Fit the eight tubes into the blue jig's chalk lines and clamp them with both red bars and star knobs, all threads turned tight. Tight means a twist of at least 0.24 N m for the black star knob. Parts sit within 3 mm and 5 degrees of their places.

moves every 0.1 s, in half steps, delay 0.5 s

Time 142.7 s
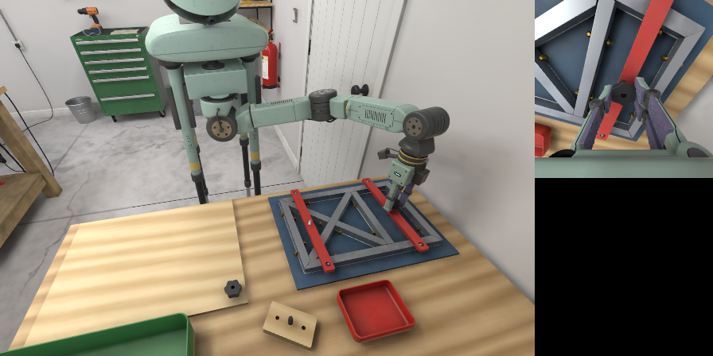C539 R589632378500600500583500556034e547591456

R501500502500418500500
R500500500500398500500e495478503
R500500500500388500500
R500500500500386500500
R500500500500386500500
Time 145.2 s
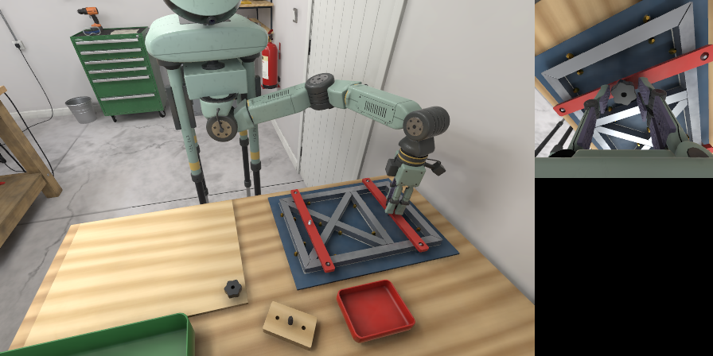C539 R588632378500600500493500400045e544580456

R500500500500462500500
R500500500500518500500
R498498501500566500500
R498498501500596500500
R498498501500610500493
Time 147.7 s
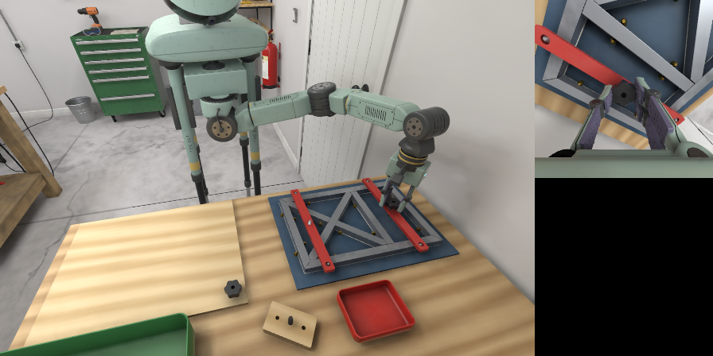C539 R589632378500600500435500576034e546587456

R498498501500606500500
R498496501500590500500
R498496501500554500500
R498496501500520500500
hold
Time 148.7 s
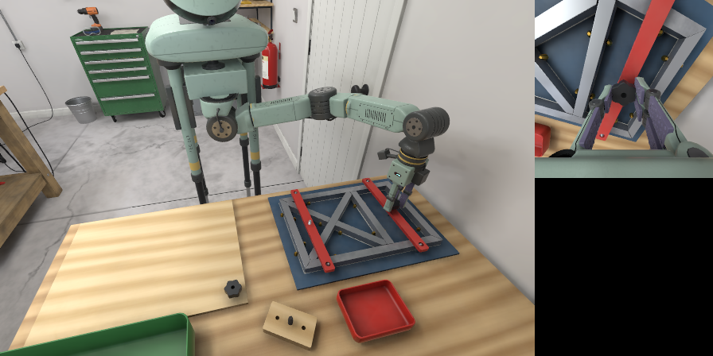C539 R589632378500600500582500557034e546590456

R500502500500496500500
R500502500500474500500
R501502502500446500500
R501500502500416500500
R500500500500398500500
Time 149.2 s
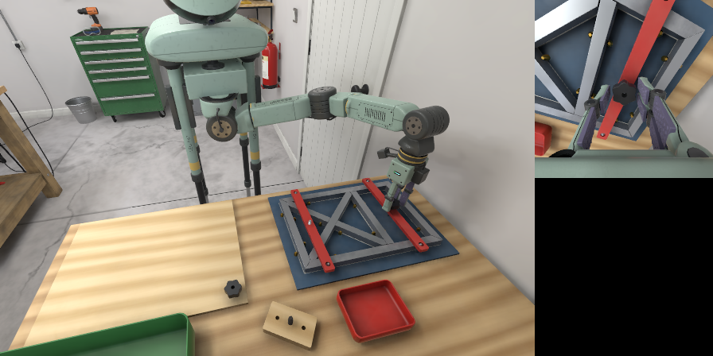C539 R588632378500600500582500557045e546590456

R499500498500390500500
R500500500500388500500
R500498500500388500500
R500500500500388500500
R500500500500388500500
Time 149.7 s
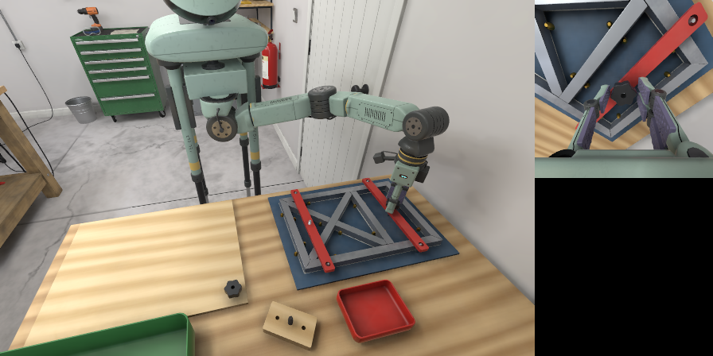C539 R588632378500600500549500587045e546589456

R500500500500388500500
R500500500500386500500
R500500500500390500500
R500500500499388498500
R500500500499388498500
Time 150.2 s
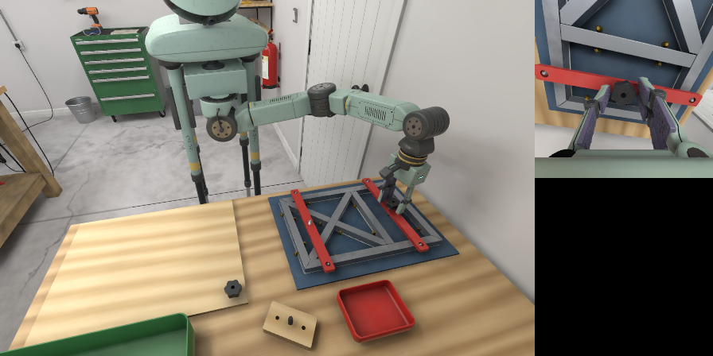C539 R588632378500600500452500587045e546587456

R500500500500388500500e498496501
R500498500500388500500
R500500500500386500500
R500500500500388500500
R501500502500386500500
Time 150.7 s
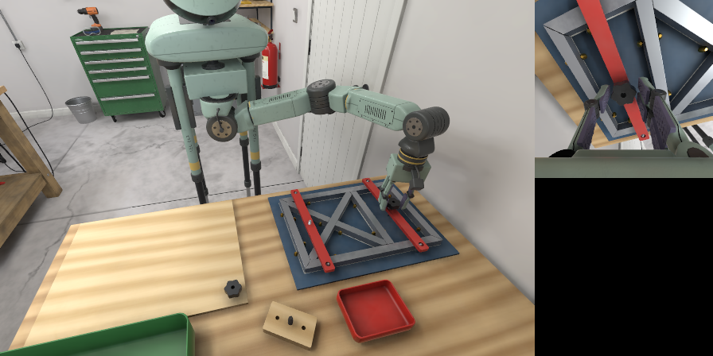C539 R588632378500600500400500503045e545585456

R500500500500388500500
R500500500499388498500
R499500498499390498500
R500500500500388500500
R500498500498388501500
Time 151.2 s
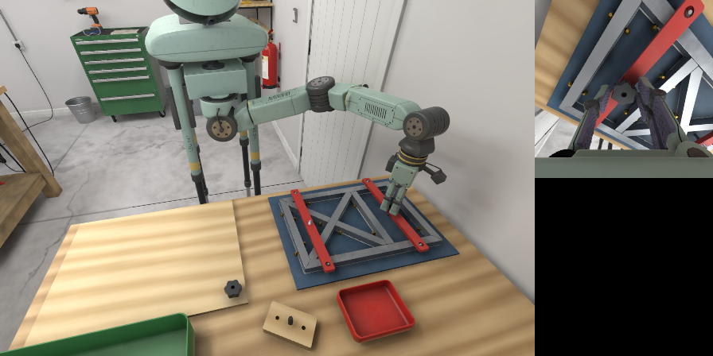C539 R588632378500600500445500416045e545582456

R500498500500388500500
R498500501500394500460
R500500500500422500460
R501500502500464500460
R500500500500518500460
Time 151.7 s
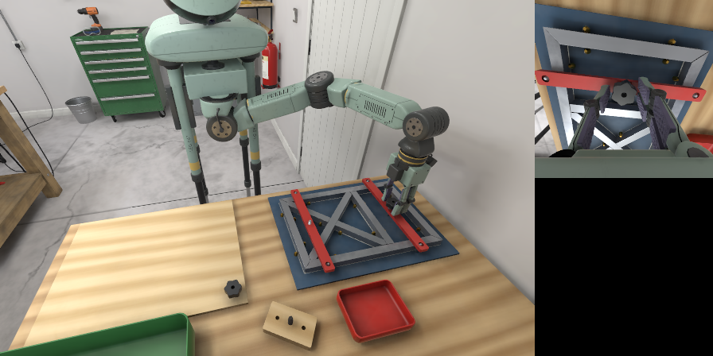C539 R588632378500600500542500409045e543579456

R498500501500566500500
R498500501500596500500
R498500501501610502500
R498500501501616502500
R498500501501618502500
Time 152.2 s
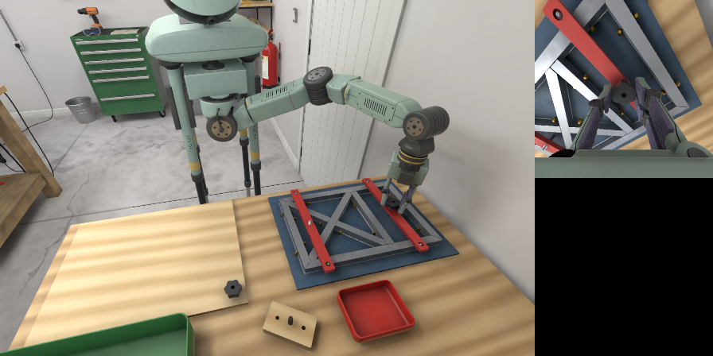C539 R589632378500600500588500453035e542575456

R498500501500614500500
R498500501500614500500
R500500500500612500500
R500500500502616499500
R500500500502616499500
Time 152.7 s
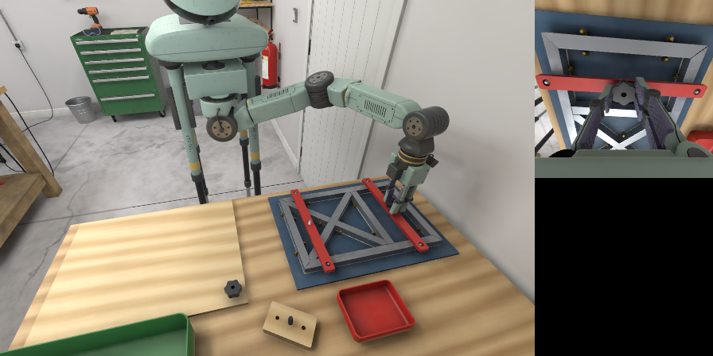C539 R588632378500600500518500402033e543579456

R500500500502614499500
R500500500502616499500
R500500500502614499500
R498500501500616500500
R498500501500612500500
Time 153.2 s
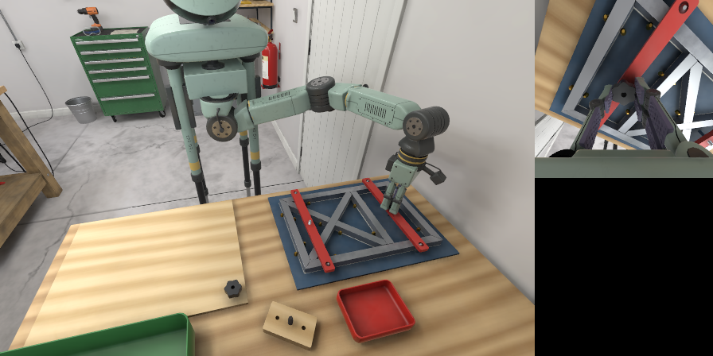C539 R588632378500600500424500434033e545583457

R498500501500614500500
R498498501500614500500
R498498501500612500500
R498498501500610500500
R498498501500586500500
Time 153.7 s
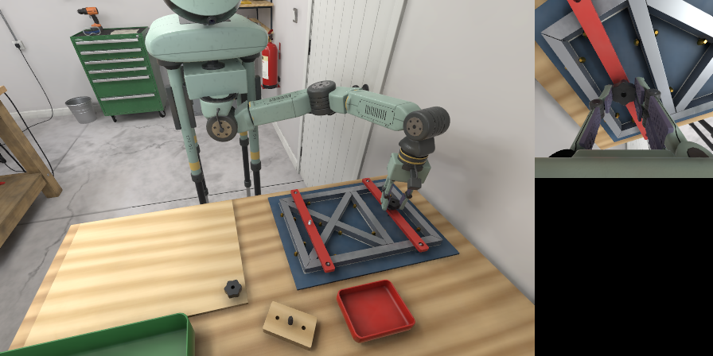C539 R589632378500600500405500532033e545586456

R498498501500560500500
R498498501500532500500
R498498501500514500500
hold
hold
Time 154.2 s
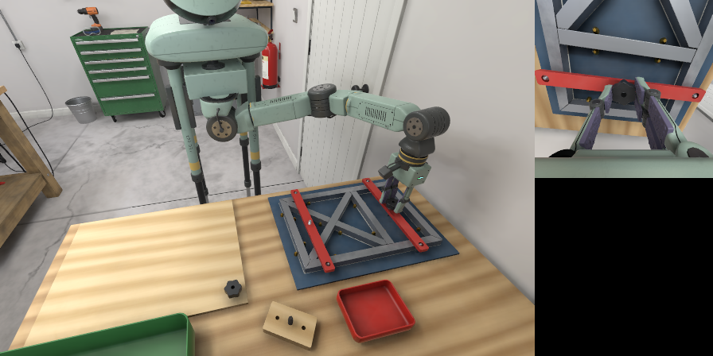C539 R589632378500600500474500597033e546588456

R498498501500504500513
hold
hold
hold
hold
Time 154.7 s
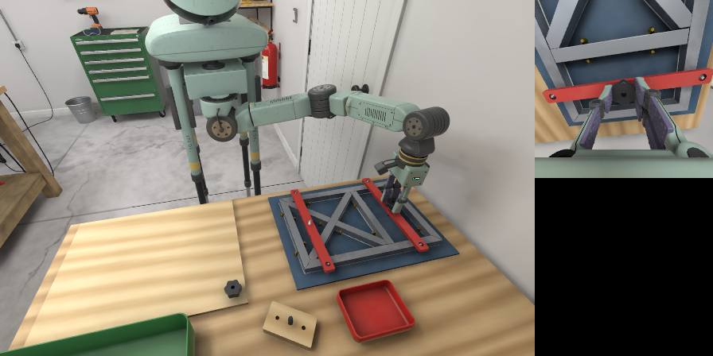C539 R589632378500600500493500600033e546588456

hold
R500472500
R493446497500498500500
R460436478500488500500
R422446457500474500500
R397468443500460500500
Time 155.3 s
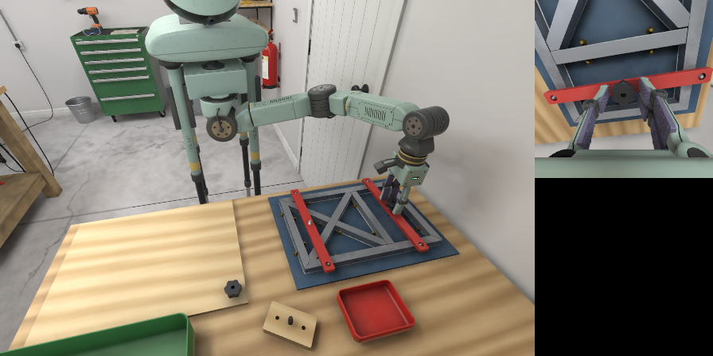C539 R588632378500600500494500600047e546588456

R387486440500448500500
R381496437500436500500
R379498435500428500500
R383500437499422503500
R383500437499418503500
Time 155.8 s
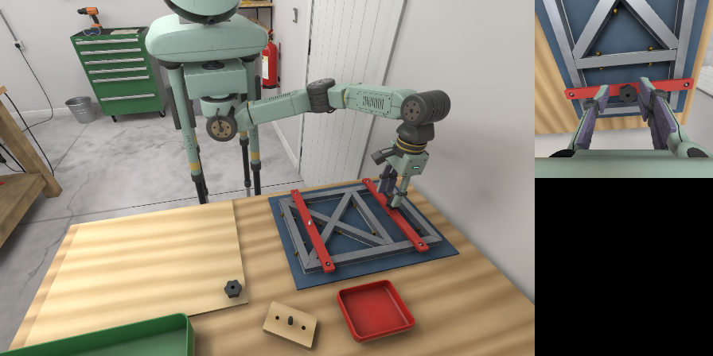C539 R580620374500600500485500599047e544582454

R384500439498416501500
R386500438498416501500
R388500441498418501500
R386500438498418501500e473496429
R386500438500420500500e470504424
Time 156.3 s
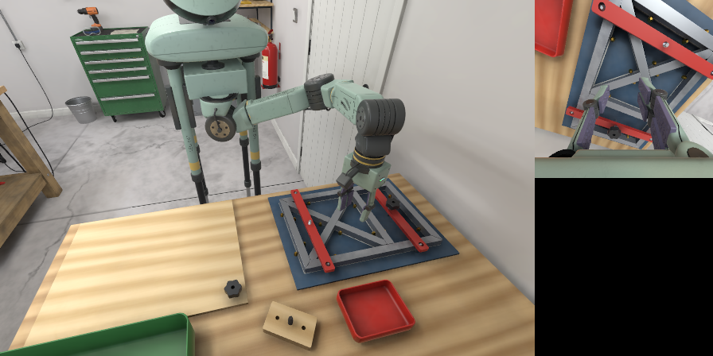C539 R550618357501600500433500574047e541576445

R383502437498422501500e464506418
R382502438498426501500e457504418
R386504438498432501500e451502420
R387512440500442500500
R401522447500454500500
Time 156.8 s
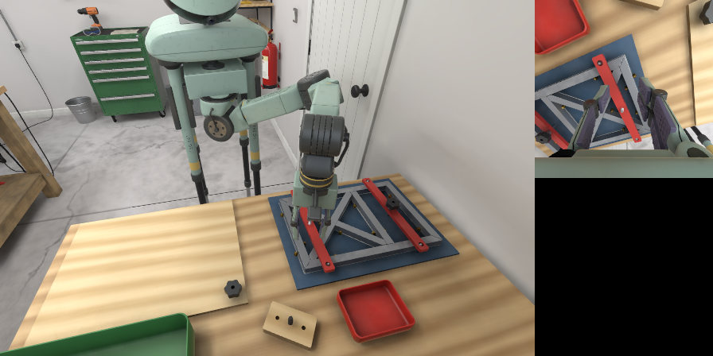C539 R520618341501600500400501509047e534571429

R427530461498470501500
R460532478498484501500
R485522491
hold
hold
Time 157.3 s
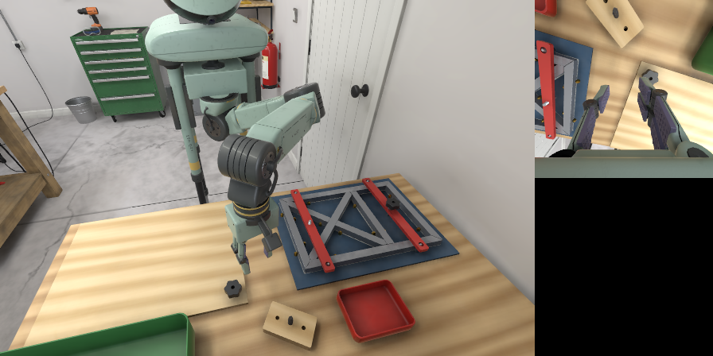C539 R489620325500600501415501448047e522571408

hold
hold
hold
hold
hold
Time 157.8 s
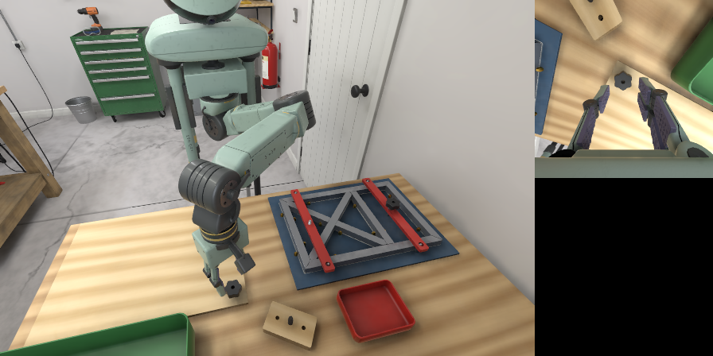C539 R478626319500600500423500436047e516573400

R503522501
R503544501500502500500
R503550501
R500538500
R500532500
R500532500
R500524500
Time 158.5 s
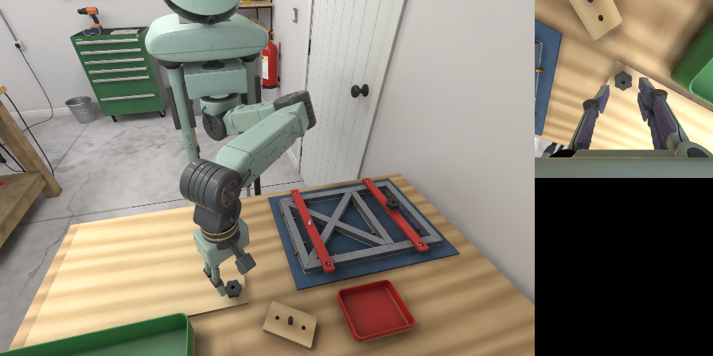C539 R479627319500600500423500436047e517573400

R500512500
R500504500
hold
R500500500500500500460
R500500500500500500460
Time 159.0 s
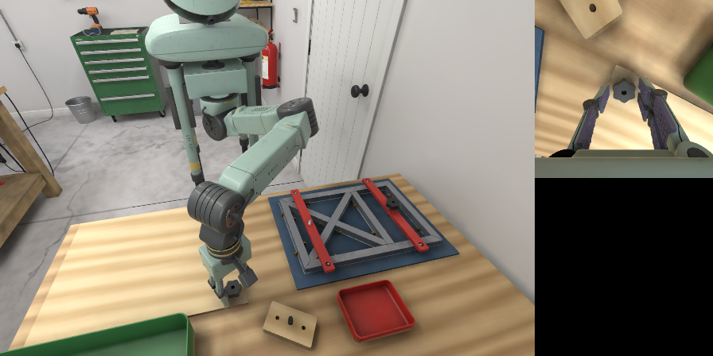C539 R479638319500600500423500437047e519578400

R500500500500500500460
R500500500500500500460
hold
hold
hold
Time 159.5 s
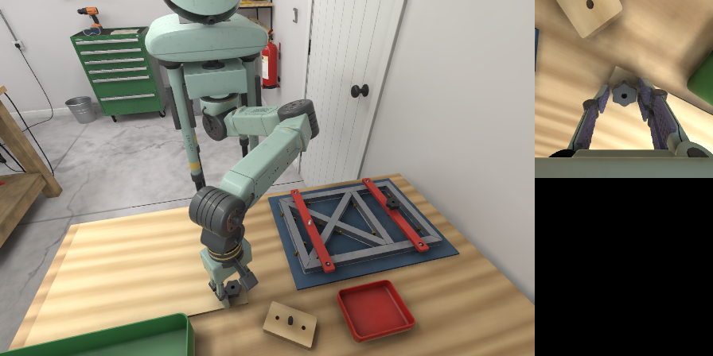C539 R479639319500600500423500437046e519579400

hold
hold
hold
R500474500
R501446502
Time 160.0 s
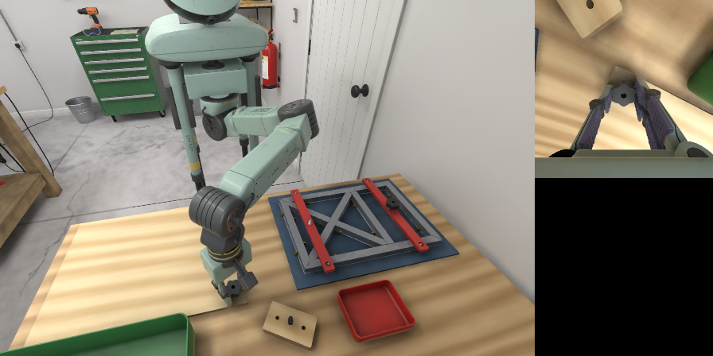C539 R479639319500600500423500437033e519579400

R517420515500494500500
R535412532500486500500e519480533
R560428556500466500500e541488557
R577456572500446500500
R587476579500432500500e553482590
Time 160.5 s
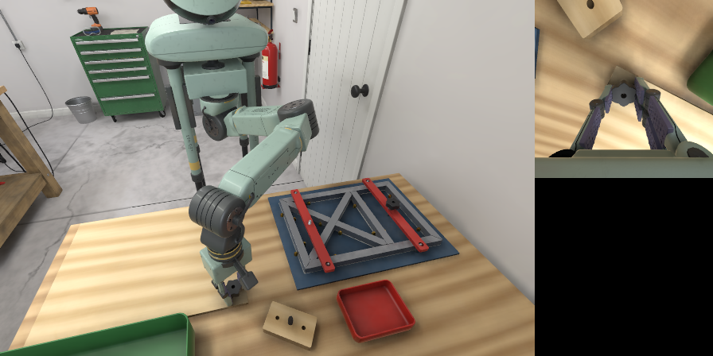C539 R479638319500600500423500437033e519578400

R584490579503424501500e553504585
R579500575503424501500e545506581
R581502574503420501500
R580502577501422502500e534502590
R583508580501426502500e534518590
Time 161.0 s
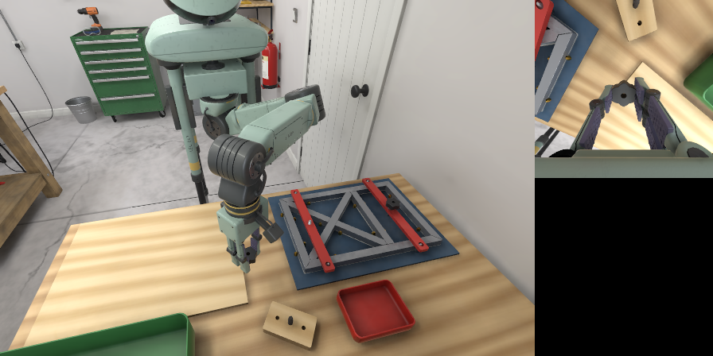C539 R490619329500600499439499421033e526571412

R583518577502436499500e529520589
R575526568502448499500
R551534546502468499500
R525538524
R506524506
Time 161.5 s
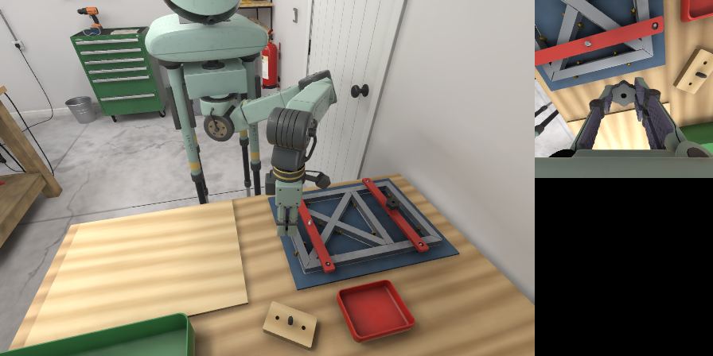C539 R512618350500600499505499400033e537571436

R501508502500500500500
hold
hold
hold
hold
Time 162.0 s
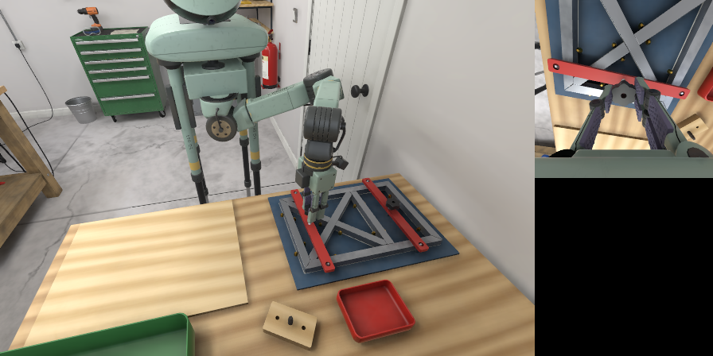C539 R527625365500600500542500409033e542576453

hold
R500510500
R501520497
R501522497
R500518500
R498512501
R500510500
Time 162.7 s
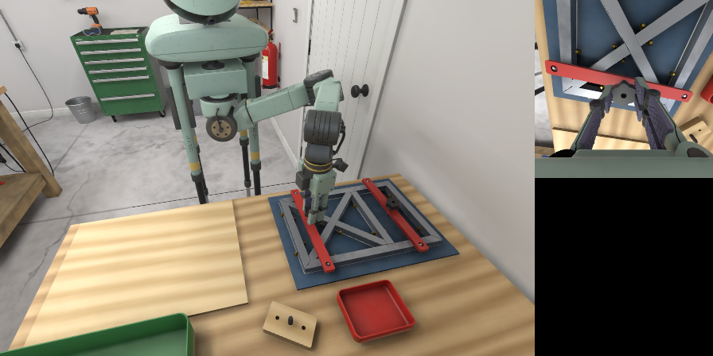C539 R527626365500600500542500409033e542576453

hold
hold
R500504500500536500504
R500504500500574500500
R500504500500598500500
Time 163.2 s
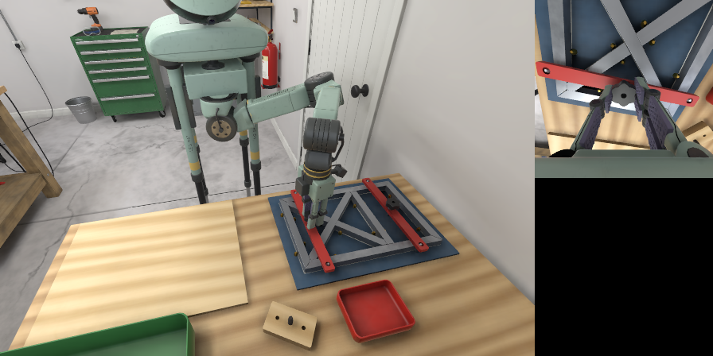C539 R527631365500600500542500409033e543578453

R499504498500610500500
R501504497500614500500
R501504497500616500500
R502502499500614500500e503510501
R502502499500614500500
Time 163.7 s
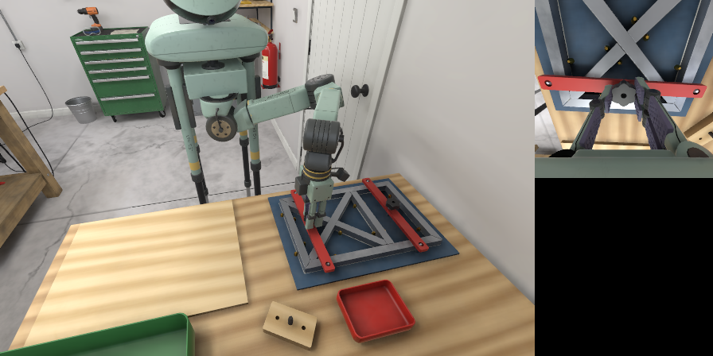C539 R527631365500600500519500402033e544580453

R501502497500614500500e503514498
R501502497500616500500e498494501
R501502497500614500500
R501502497500616500500
R501502497500616500500e501502502
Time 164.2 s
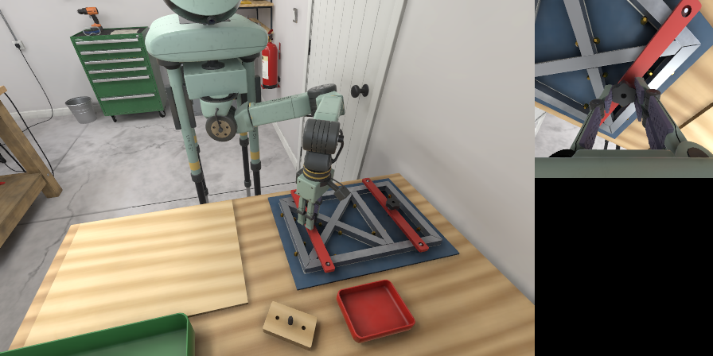C539 R527631365500600500427500432033e545586452

R501502497500614500500e497488499
R501502497500616500500
R501502497500614500500e500500500
R501502497500614500500e498492501
R501502497500614500500
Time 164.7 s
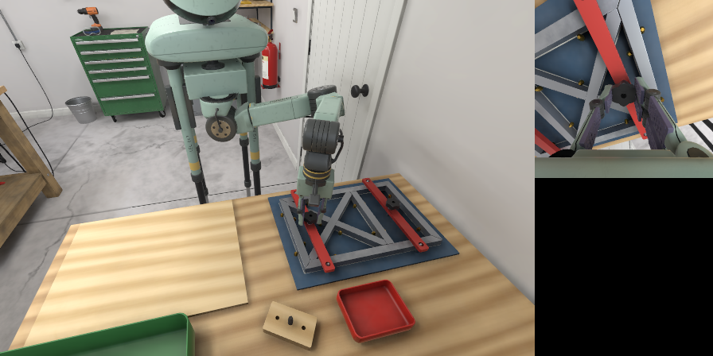C539 R527632365500600500404500529033e546588452

R499502498500616500500e500502500
R499502498500614500500e498494501
R499502498500614500500
R499502498500614500500e501502497
R499502498500612500500e498492501
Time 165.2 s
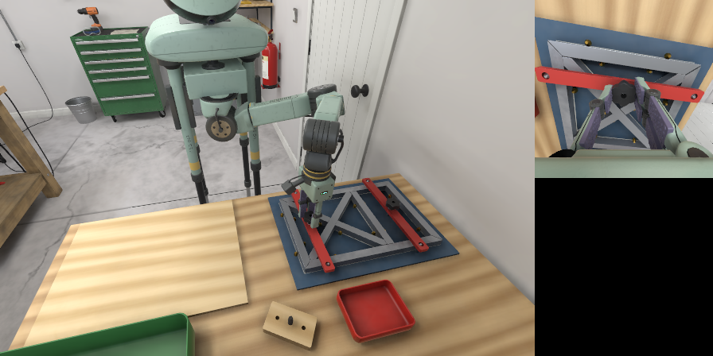C539 R527632365500600500474500597033e545586452

R499502498500610500500
R499502498500606500500
R499502498500588500500
R499502498500554500500
hold
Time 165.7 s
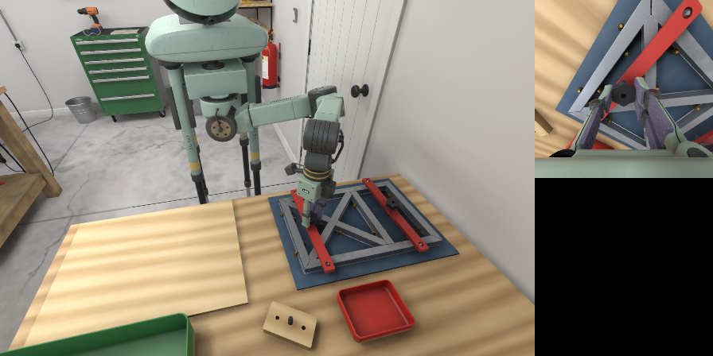C539 R527632365500600500571500570033e545587452

hold
hold
R499502498500500500511
hold
hold
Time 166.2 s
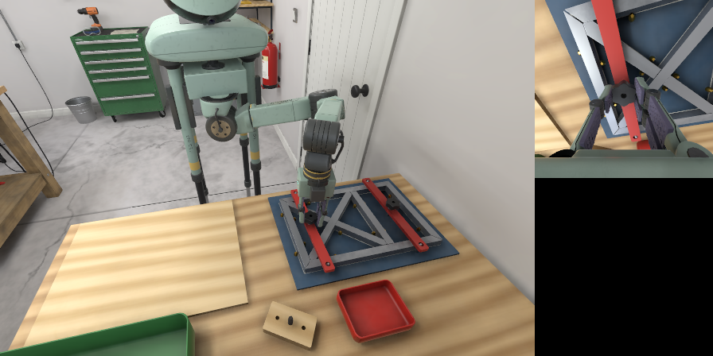C539 R527632365500600500600500496033e546590451

hold
R501498502500484500500
R501500502500458500500
R500500500500430500500
R500500500500406500500
